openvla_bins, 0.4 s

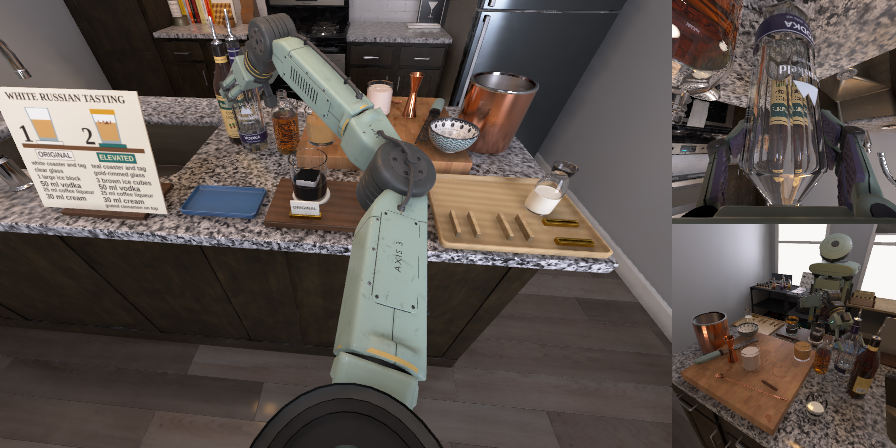R -245 -346 711, -52 0 85, -75 47 -47, 80. Base. Head 5 45. Camera 427, 0 -71 -71

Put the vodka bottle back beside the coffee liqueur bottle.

138 115 149 128 130 130 144 128 128 128 128 128
